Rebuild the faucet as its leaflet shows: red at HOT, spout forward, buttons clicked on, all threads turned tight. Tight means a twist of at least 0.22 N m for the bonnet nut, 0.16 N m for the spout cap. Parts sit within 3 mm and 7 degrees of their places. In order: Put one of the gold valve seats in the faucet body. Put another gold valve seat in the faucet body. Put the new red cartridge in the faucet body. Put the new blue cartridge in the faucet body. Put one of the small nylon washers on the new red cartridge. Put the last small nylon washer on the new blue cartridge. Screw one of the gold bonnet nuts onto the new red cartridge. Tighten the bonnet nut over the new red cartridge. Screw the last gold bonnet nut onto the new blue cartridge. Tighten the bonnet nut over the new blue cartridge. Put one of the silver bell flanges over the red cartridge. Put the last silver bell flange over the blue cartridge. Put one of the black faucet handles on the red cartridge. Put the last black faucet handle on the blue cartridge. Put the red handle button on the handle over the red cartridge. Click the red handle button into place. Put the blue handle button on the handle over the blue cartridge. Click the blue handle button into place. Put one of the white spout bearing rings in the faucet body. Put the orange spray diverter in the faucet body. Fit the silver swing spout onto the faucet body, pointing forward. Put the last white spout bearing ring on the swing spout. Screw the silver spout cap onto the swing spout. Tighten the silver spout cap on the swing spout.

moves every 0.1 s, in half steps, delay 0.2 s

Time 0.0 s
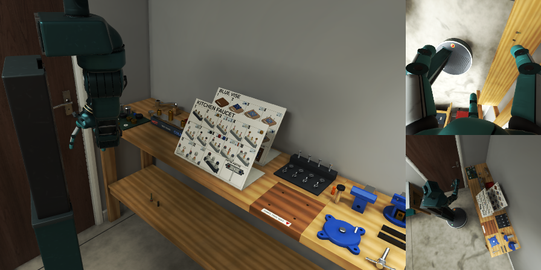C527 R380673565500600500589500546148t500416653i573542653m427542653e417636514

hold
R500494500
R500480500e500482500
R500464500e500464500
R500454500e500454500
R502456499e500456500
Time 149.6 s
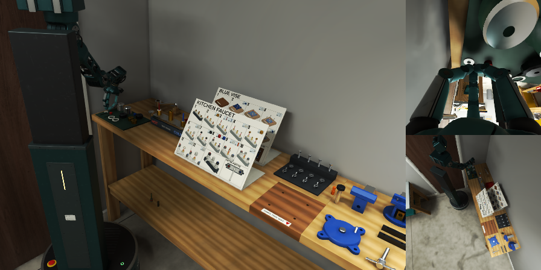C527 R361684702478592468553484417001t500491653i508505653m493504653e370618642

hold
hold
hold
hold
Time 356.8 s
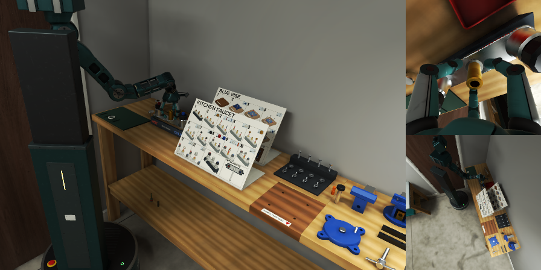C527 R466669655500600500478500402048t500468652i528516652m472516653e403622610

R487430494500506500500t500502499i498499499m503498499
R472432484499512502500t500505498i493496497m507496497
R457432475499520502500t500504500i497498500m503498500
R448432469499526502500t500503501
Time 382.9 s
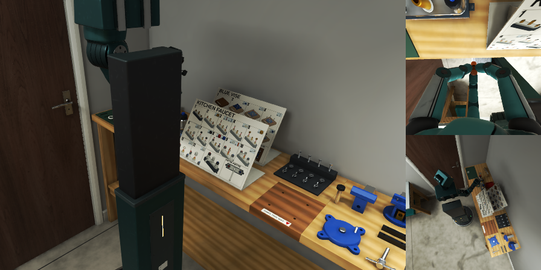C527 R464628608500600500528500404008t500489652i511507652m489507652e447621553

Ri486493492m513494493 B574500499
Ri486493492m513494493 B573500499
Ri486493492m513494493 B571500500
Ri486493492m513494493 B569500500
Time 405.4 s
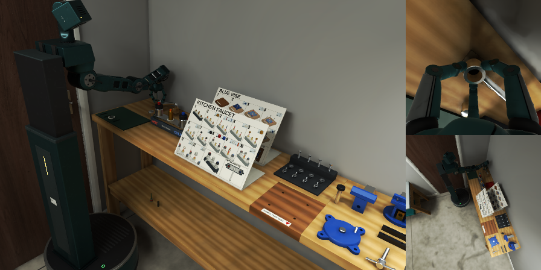C527 R436686741507599508585498448034t500477651i522513652m476514651e410634672

R500492500
R500484500
R500476500
R500474498t500532480i458476466m542476467
R500468498t500527486i463480474m537480475
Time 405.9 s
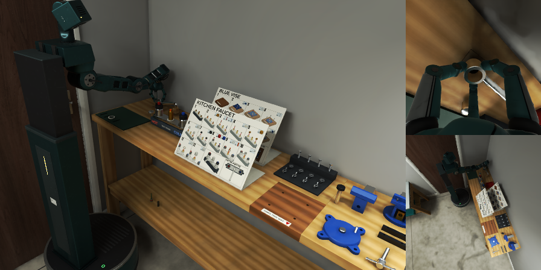C527 R436683741507599508585499448034t500478651i522513652m476514651e410634673

R500464500t500529484i460478470m540478471
R500464500t500531481i457476465m543476465
R500472500t500533479i456476462m545475462
R498484498i456476462m545475462
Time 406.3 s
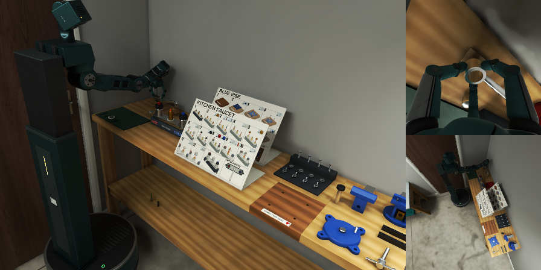C527 R436677741506599509585499448034t500478650i522513652m476514652e411632673

Rt500533480i456476462m545475462
Ri456476462m545475462
R500498500t500532480i455476462m545475462
Ri455476462m545476462
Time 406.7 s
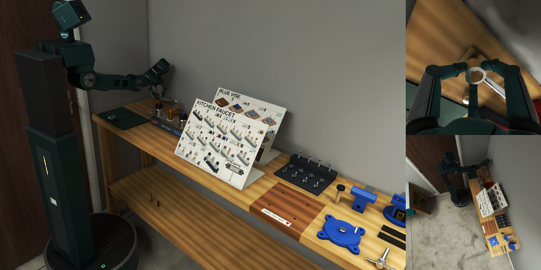C527 R436675741506599509585499448034t500478650i522513652m476514652e411632673

R500492500i455476462m545476462
R500482500i455476462m545476462e500482502
R500470500t500532481i455477462m545476462e500470500
R500462498i455477462m546476462e500462500
R498454498i455477462m546476462e500456500
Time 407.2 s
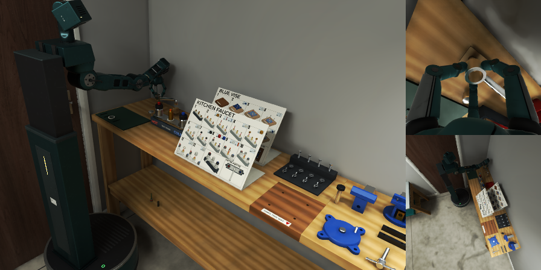C527 R436673741506599509585499448034t500478650i522513652m476514652e411628673

R498446498498500498500i455477462m546476462e500450502
R500446500i455477462m546476462e500450502
R500456500i455477462m546476462e500458502
R500462500i455477462m546476462e500464500
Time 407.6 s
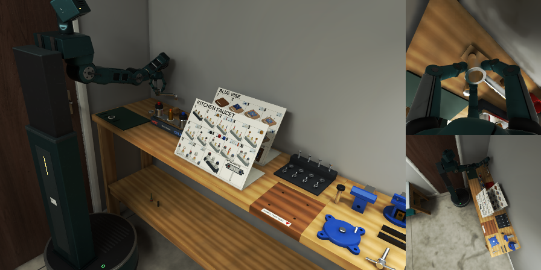C527 R436663741506599508585499448034t500478650i522513652m476514652e411619673

R500466498i455477462m546476462e500468500
R500468498i455478461m546477461e500468500
R498466498i454478461m546477461e500466500
R498462500i454478461m546477461e498462500
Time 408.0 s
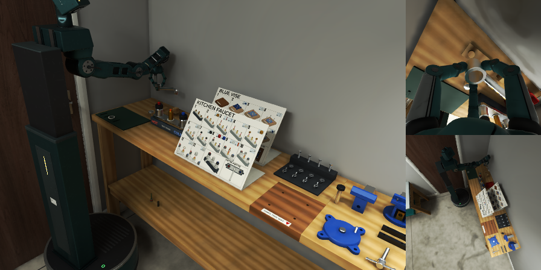C527 R436655741506599508585499448034t500478650i522513652m476514652e411612673

R498460500i454478461m546477461e500460500
R500460500i454478461m546477461e500460500
R500464500t500531482i454478461m546477461e500464500
R500468498i454478461m546477461e500468500
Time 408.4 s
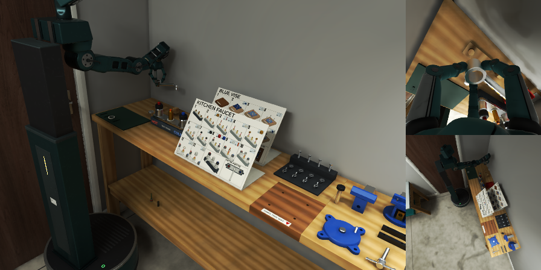C527 R436647741506599508585499448034t500478650i522513652m476514652e411604674

R500464498i454478461m547477461e500466500
R500464498i454478461m547477460e500464500
R500460500i454478461m547477460e498460500
R498462500i454478461m547477460e500462500
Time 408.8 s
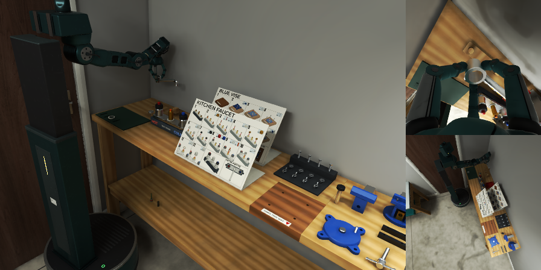C527 R436640741506599508585499448034t500478650i522513652m476514652e411597673

R498462500i454478461m547477460e500464500
R498466498t500530483i454478461m547477460e500466500
R500462498i454478461m547477460e500462500
R500460500i454478461m547477460e500460500
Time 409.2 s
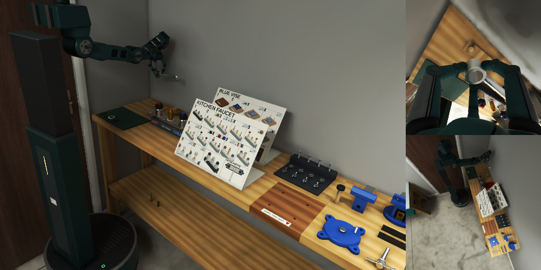C527 R436633741506599508585499448034t500478650i522513652m476514652e411589673

R500460500i454478460m547477459e500462500
R500464498i454478460m547477459e500466500
R500464498i454478460m547477459e500466500
R498470500i453478460m547477459e498468500
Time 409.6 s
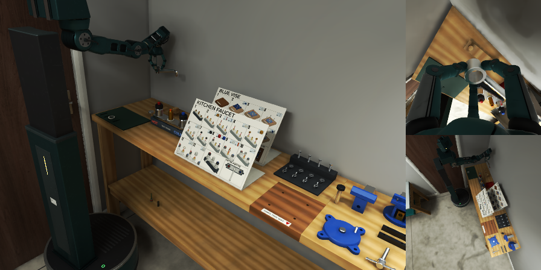C527 R436625741506599508585499448034t500478650i522513652m476514652e411582674

R498480500i453478460m547477459e498472498
Rt500530484i453478460m547477459
Ri453478460m547477459
Ri453479460m547477459
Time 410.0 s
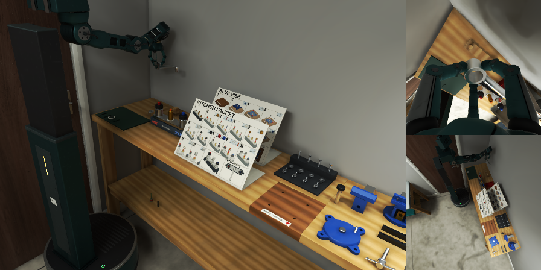C527 R436620741506599508585499448034t500478650i522513652m476514652e411577673

Ri453479460m548477459
Rt500530484i453479460m548477458
R500496498i453479460m548477458
R501498490498504498500i453479460m548477458
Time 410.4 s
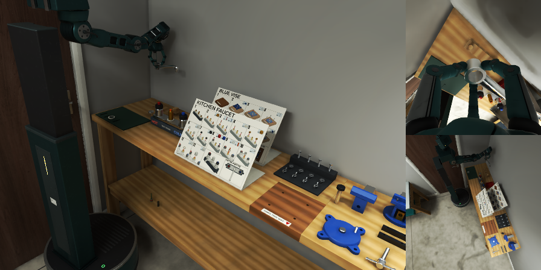C527 R436621741506599508585499448034t500478651i522513652m476514652e411577673

R507500480498510498500t500529484i453479460m548477458
R512506465498516498500i453479460m548477458
R515510451498524498500i453479460m548477458
R519514439496530500500i453479460m548477458
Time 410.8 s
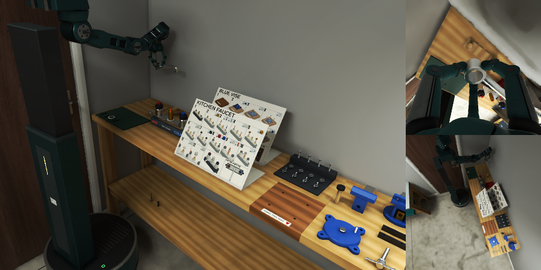C527 R437621737507599507582498442034t500478651i522513652m476514652e411583671

R520514431496534500500i453479459m548477457
R522516429496536498500i453479459m548477457
R522516429496536498500i453479459m548477457
R522516429496536500500i453479460m548477458
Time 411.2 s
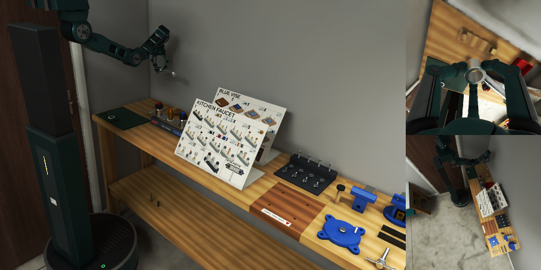C527 R442625723508600504565498424034t500478651i522513652m476514652e411597662

R522518429494536500500t500529485i453479460m548477458
R522518429494536500500i453479460m548477458
R524518429494536498500i453479459m548477457
R524520429496536498500i453479459m548477457
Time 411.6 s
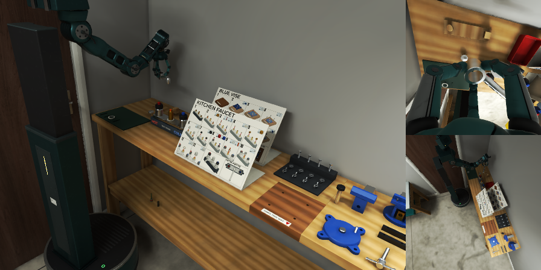C527 R447629708508600500543496410034t500478651i522513652m476514652e411607653

R522522431496536500500i453479459m548477457
R522522429494536500500t500528485i453479459m548477458
R522522429494536500500i453479459m548478457
R524524429494536500500i453479459m548477457
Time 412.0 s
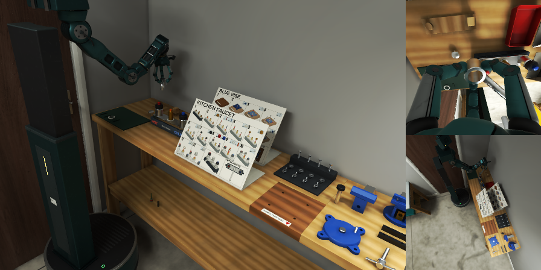C527 R452634693507600496518494402034t500478651i522513652m476514652e410615644

R524526431496534500500i453479459m548477457
R522526429496534500500i452479459m548478458
R522526429494536500500i452479459m548478458
R522526429494536500500i452479459m548478458
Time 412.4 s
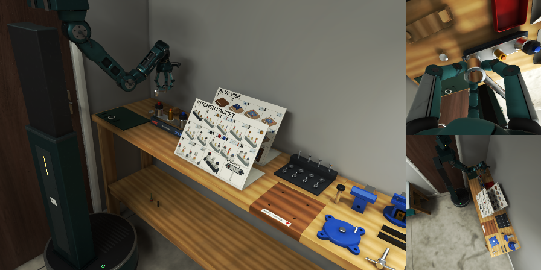C527 R457640678505600492492493401034t500478651i522513652m476514652e408620635

R522526431494536500500i452479459m548478458
R522526433494534500500i452479459m548478457
R521524439496530500500t500528486i452479459m548478457
R516520453496524500500i452479459m548478457
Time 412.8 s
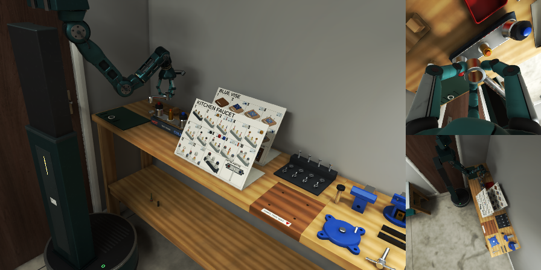C527 R461646663502599489467490406034t500478651i522513652m476514652e406624627

R510520467496518500500i452479459m548478458
R505518482i452479459m548478458
R500518494i452480459m548478458
R500510500498500502500i452480458m548478457
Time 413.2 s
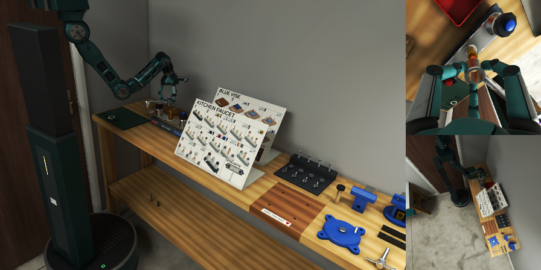C527 R464651655501599487454489412034t500477651i522513652m476514652e405626623

R500502500i452480458m548478457
Rt500527486i452480459m548478458
Ri452480459m548478458
Ri452480459m548478458
Ri452480458m548478457
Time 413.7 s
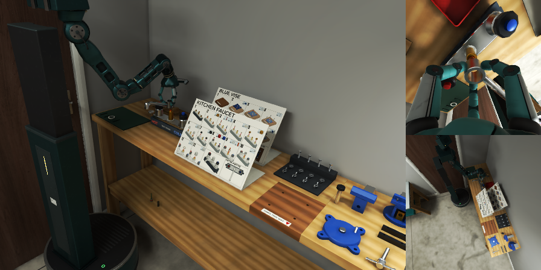C527 R464652655500599487454489412034t500477651i522513652m476514652e404627623

Ri452480458m548478457
Ri452480458m548478457
Ri452480459m548478458
R500498500i452480458m548478457
R504500500500500502500i452480458m548478457
R508504500i452480458m548478457
R510506499500500502500i452480459m548478458
R510508501i452480459m548478458
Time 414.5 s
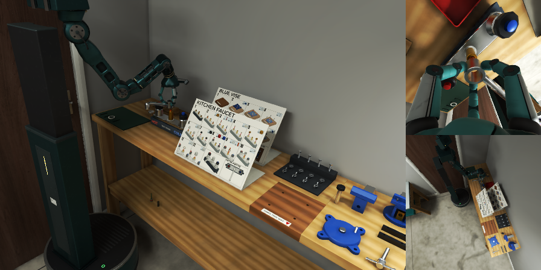C527 R465653655500599488454489412034t500477651i522513652m476514652e405626623

R506514502500500500500i452480458m548478457
R502518500i452480458m548478457
R498520498i452480458m548478457
R498516500t500526487i452480459m548478458
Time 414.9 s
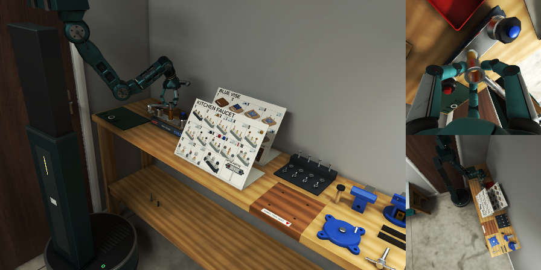C527 R466656655500599489454490412034t500477651i522513652m476514652e404627623

R498516500i452480459m548479458
R500520500i452480458m548478457
R500530500i452480458m548478457
R500538500i452480458m548478457
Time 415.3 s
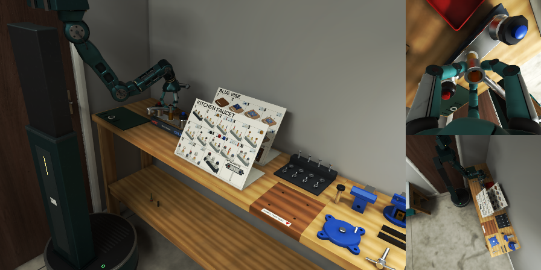C527 R466660655500599489454490412034t500477651i522513652m476514652e403628622

R498540500i452480459m548479457
R498536500i452480459m548479457
R498528500i452480458m548479457
R500518500i452480458m548479458
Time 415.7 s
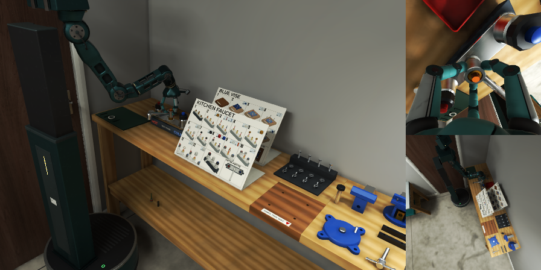C527 R466669655500599488454490412034t500477651i522513652m476514652e401629621

Ri452481459m548479458
R500500500i452481459m548479458
Ri452481459m548479458
Ri452481458m548479457
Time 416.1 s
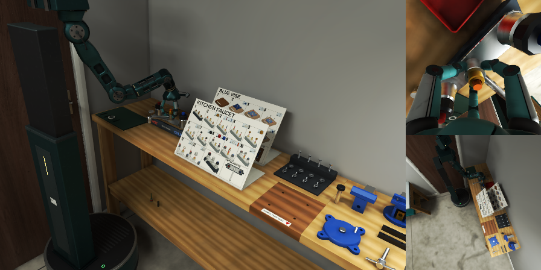C527 R466671655500599489454490412034t500477651i522513652m476514652e400629621

R500500500500500500500t500520491i460481471m540483471
Rt500507498i484494494m516493494
Rt500499500i500500501m500500501
Rt500499500i501500500m499500500
Rt500498499i501501499m499500499
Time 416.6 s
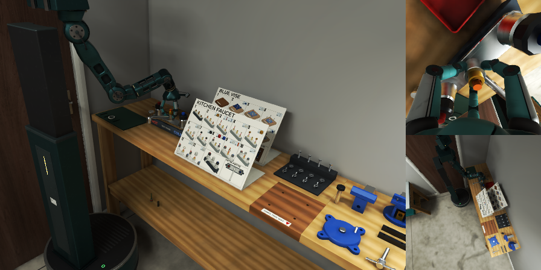C527 R466671655501599489454491412035t500477652i523513652m475514652e400630620

Rt500498500i501501499m499501499
Rt500494500i503502499m497502499
Rt500493501i504502500m496502500
hold
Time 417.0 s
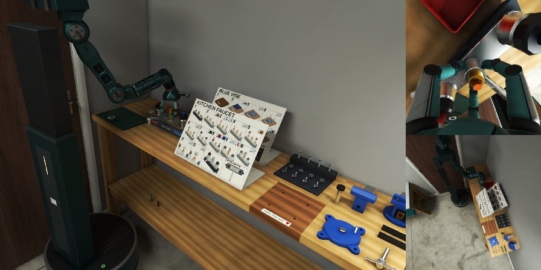C527 R466671655500599489454490412041t500474651i525515652m473516652e400629621

Rm500500501
hold
hold
R500486500506500500500
R500468498512502501500
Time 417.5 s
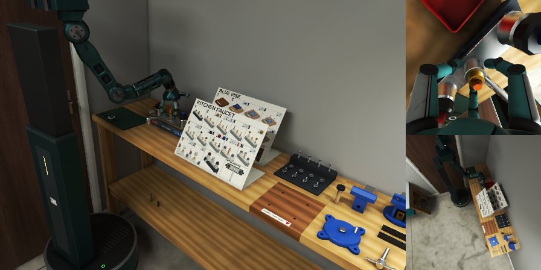C527 R466671655500599489454490412049t500468652i529516652m471517653e400629621

R500444498516502501500
R498426498516500499500t500501501i499499501m501499500
R486430507510496499500t500504499i495497499m506497498
R471446516502492502500t500501500i499499500m501499500
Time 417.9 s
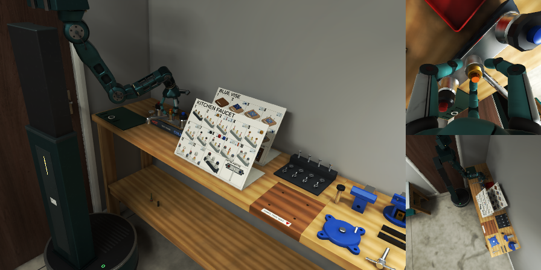C527 R466663655500600497454498411049t500468652i529517652m471517653e401629619

R446464533500484502500
R428476544500478500500
R428488540498478500500
R444492531498482500500
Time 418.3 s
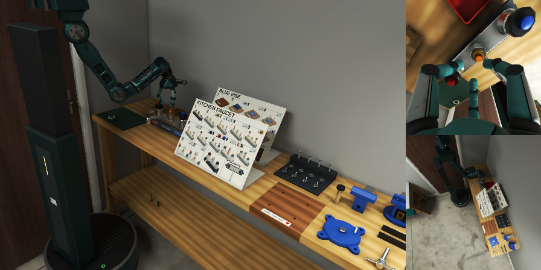C527 R458652660500600501461500408045t500469652i527515652m473515652e399630621

R457498522500486502500
R463500520502486502500
R447502525500482502500
R428506534500476500500
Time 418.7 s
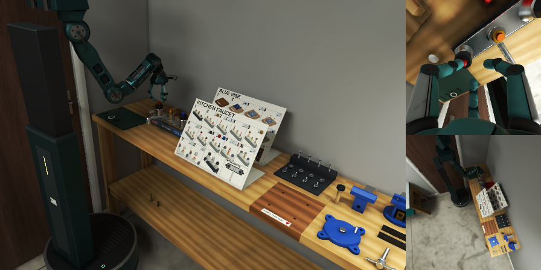C527 R447651666500600500473500404046t500469652i527516652m473516653e395631623

R410514539500470500500
R400524539500468500500
R400536535500466502500
R405546529500468502500
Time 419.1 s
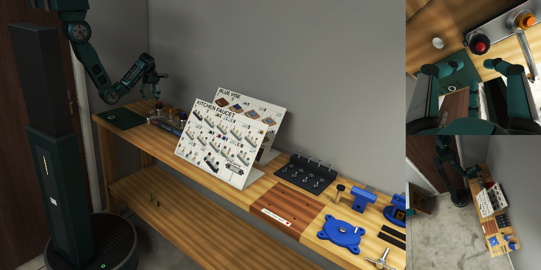C527 R431653673500600500492500400046t500469652i527516652m473516653e386634622

R421544520502472502500
R435536513502476500500
R445530511500480500500
R448526509500482502500
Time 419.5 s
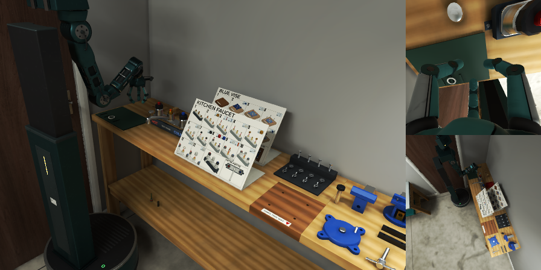C527 R412662679500600500514500401046t500469652i527516652m473516653e376637618

R442530507500480502500
R434534506500476500500
R440530503500478500500
R448526501502482502500
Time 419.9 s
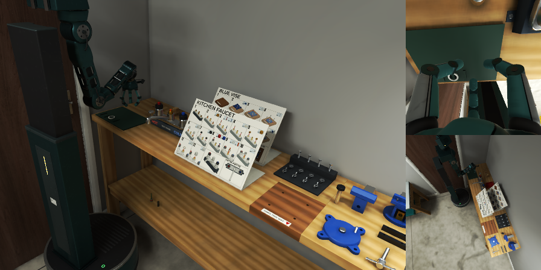C527 R400668681500600499529499404046t500469652i527516652m473516653e370638614

R440532497502478502500
R426540494500472500500
R421542490500468500500
R427538490500470502500
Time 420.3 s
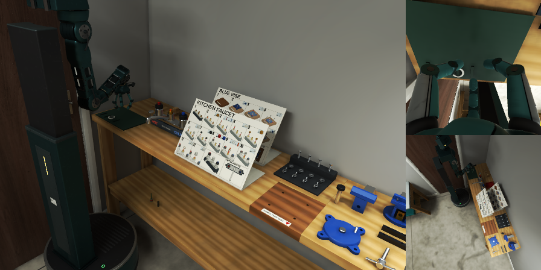C527 R387675681500600500544500410046t500469652i527516652m473516653e366638608

R450534493500480502500
R476530495
R494518498
hold
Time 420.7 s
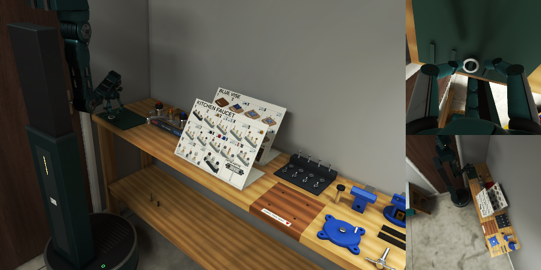C527 R374683679500600499560499420046t500469652i527516652m473516653e364638603

hold
hold
hold
hold
R500500500500498500500
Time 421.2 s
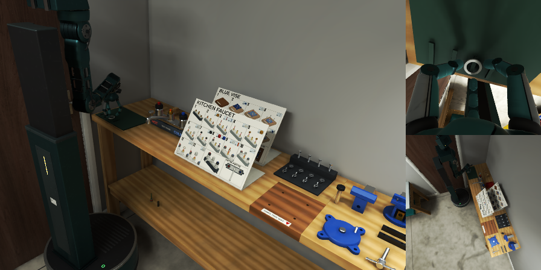C527 R373684679500600500559500420046t500469652i527516652m473516653e364638603

hold
R500500500500500500500
hold
R498502500500506500500
R498504500500512500500
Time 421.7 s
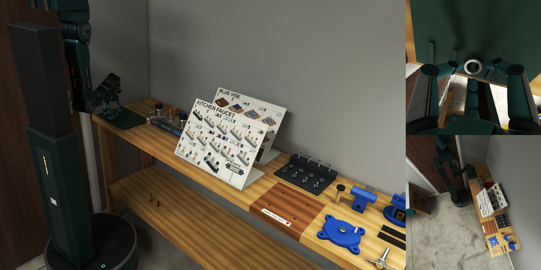C527 R374684679500600500560500420046t500469652i527516652m473516653e364638603

R498506500500516500500
R498506500502516500500
R500504500502512500500
R500502500
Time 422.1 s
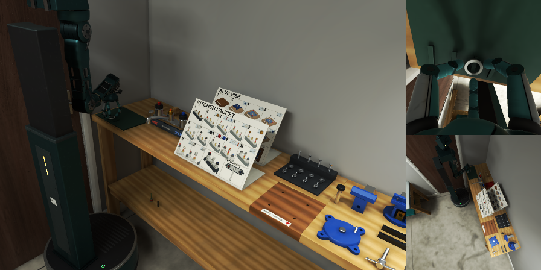C527 R373685679500600500551500414046t500469652i527516652m473516653e364638601

R500506500
R500512498
R500514498
R500512500
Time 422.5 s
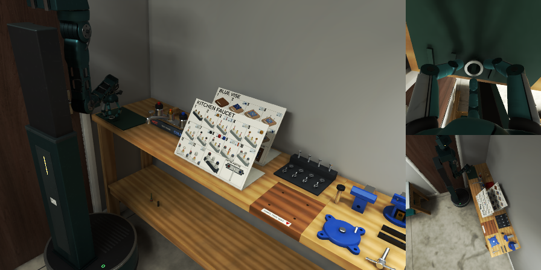C527 R373687679500600500549501413046t500469652i527516652m473516653e363638600

hold
hold
R500502502t500502500i499499500
Rt500505500i496498500
hold
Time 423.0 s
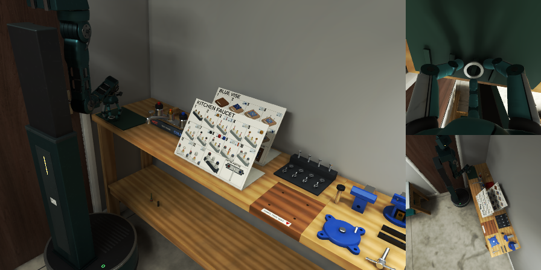C527 R373688679500600500549500413046t500469652i527516652m472516653e363638600

Rt500505500i496498500
Rt500505500i496498500
Ri496498500
Rt500505500i496498500
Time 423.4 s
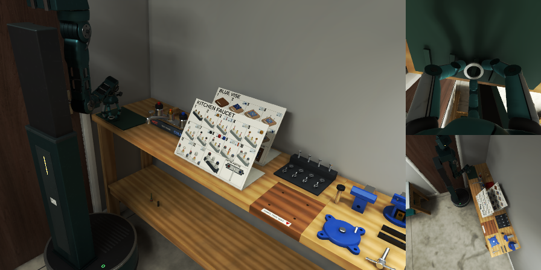C527 R373688679500600500549500413039t500475652i523513652m472516653e363638600

Rt500501499i498499499m504498499
Rt500504498i494497497m508495497
Rt500505497i493496496m510494496
Ri493496497m508495497
hold
